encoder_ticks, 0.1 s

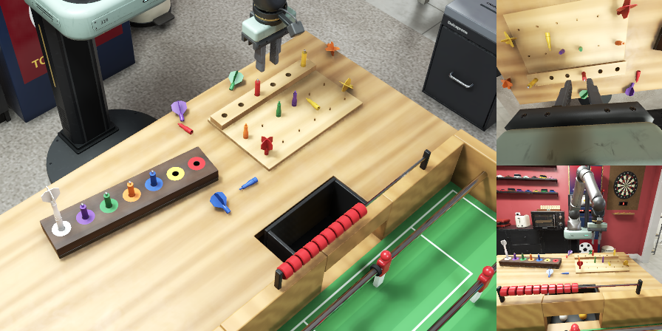R joints -14 34 -2 97 1 49 15, 566 115 128, 0 0 -100, -5 -100 0, 28. Torso joints 517. Base. Camera 1377 -716 1130, -47 45 -76, 68 73 1
1894,2436,2030,3157,2059,2600,2214,28,517,0,0,2048

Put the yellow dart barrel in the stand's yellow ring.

1824,2457,2039,3129,2053,2607,2278,28,517,0,0,2048
